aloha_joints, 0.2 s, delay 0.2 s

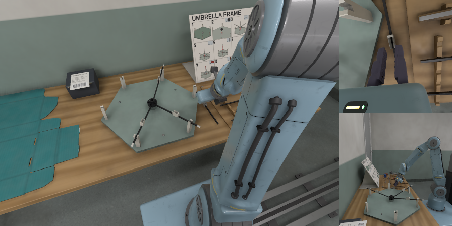R joints 16 7 -14 134 41 25 100, 427 -158 795, 47 0 -88, 2 -100 0, 16. Torso joints 282. Base. Camera 14 159 1267, 63 -22 -75, -33 -95 0
[0.288, 0.122, -0.251, 2.341, 0.722, 0.431, 1.746, 0.22, 0.282, 0.000, 0.000, 0.000]

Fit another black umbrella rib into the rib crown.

[0.324, 0.195, -0.191, 2.344, 0.921, 0.375, 1.594, 0.22, 0.282, 0.000, 0.000, 0.000]
